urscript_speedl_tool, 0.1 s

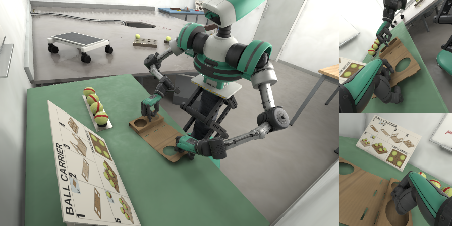R -48 576 690, -6 91 -41, -73 -32 -61, 0, tips 21 44 80, 18 43 123, 6 44 74, -10 40 66, -22 39 59. L 122 609 519, -17 97 16, 69 23 -69, 26, tips 16 -19 106, 17 -75 107, 7 -43 74, -10 -40 66, -22 -39 60. Base. Camera 613, 6 60 80, 99 -10 0

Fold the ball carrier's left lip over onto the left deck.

speedl(in_tool([0.000, 0.000, 0.000, 0.00, 0.00, 0.00]), a=5) # right
rq_move(255) # right
set_thumb([0.000, 0.000, 0.000]) # right
set_index([-0.005, 0.011, 0.005]) # right
set_middle([0.000, 0.000, 0.000]) # right
set_ring([0.000, 0.000, 0.000]) # right
set_little([0.000, 0.000, 0.000]) # right
speedl(in_tool([-0.002, -0.008, 0.014, -0.42, -0.01, 0.01]), a=5) # left
rq_move(186) # left
set_thumb([0.000, 0.000, 0.000]) # left
set_index([0.000, 0.000, 0.000]) # left
set_middle([0.000, 0.000, 0.000]) # left
set_ring([0.000, 0.000, 0.000]) # left
set_little([0.000, 0.000, 0.000]) # left
set_base([0.000, 0.000, 0.00])
